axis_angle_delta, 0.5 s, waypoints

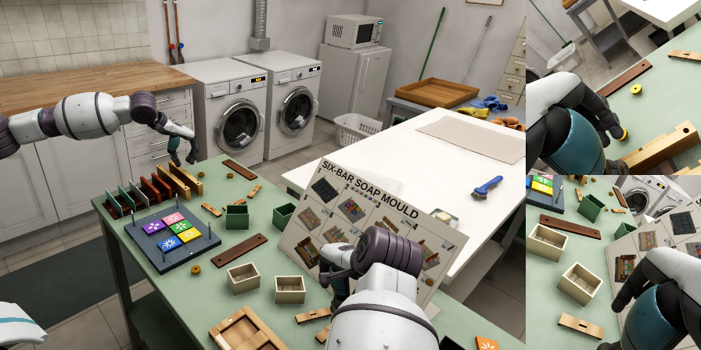R 646 -499 118, 1 1 -100, 73 68 1, 28, tips 21 25 153, 22 91 155, 9 54 93. L 901 201 101, 0 0 -100, -97 26 0, 28, tips 22 -34 153, 34 -82 155, 9 -82 155. Base. Camera 116 -647 728, 72 46 -52, 56 -83 4

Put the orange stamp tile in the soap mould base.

right position: 2.7 -19.9 2.4; rotation: -0.03 0.03 -1.00 13.3; gripper: 2.8; thumb: 0.0 0.0 0.0; index: 0.0 0.0 0.0; middle: 0.0 0.0 0.0
left position: 0.0 0.0 -0.4; gripper: 2.8; thumb: 0.0 0.0 0.0; index: 0.0 0.0 0.0; middle: 0.1 0.0 0.0
base: 0.0 0.0 0.0
